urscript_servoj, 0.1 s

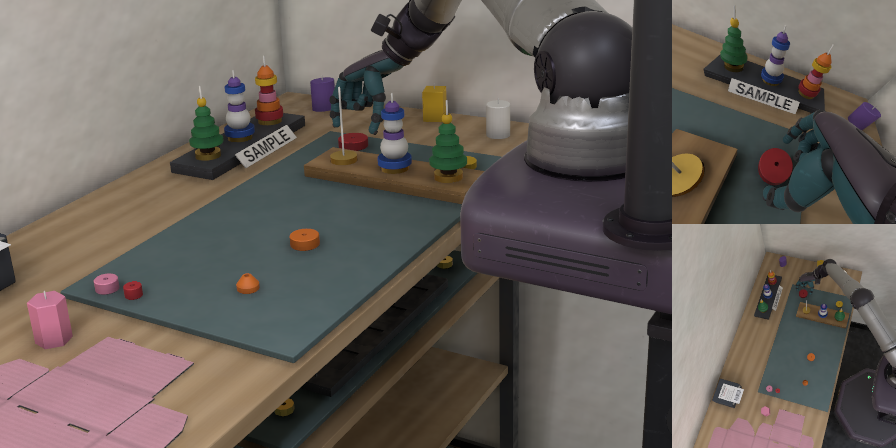R joints 42 76 -13 43 61 56 -66, 626 -401 892, 3 32 -95, 100 -9 0, 42, tips 15 8 124, 15 85 125, 6 43 74, -10 40 66, -21 39 59. Torso joints 747. Base. Camera -330 1080 1504, 51 -75 -41, -84 -54 -7
servoj([0.7326, 1.3213, -0.2193, 0.7556, 1.0710, 0.9778, -1.1458])
rq_move(144)
set_thumb([0.015, 0.008, 0.124])
set_index([0.015, 0.085, 0.125])
set_middle([0.006, 0.043, 0.074])
set_ring([-0.010, 0.040, 0.066])
set_little([-0.021, 0.039, 0.059])
set_torso([0.747])
set_base([0.000, 0.000, 0.0000])

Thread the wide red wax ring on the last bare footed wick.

servoj([0.7318, 1.3270, -0.2182, 0.7519, 1.0717, 0.9752, -1.1465])
set_middle([0.006, 0.044, 0.074])
set_base([0.000, 0.000, 0.0002])
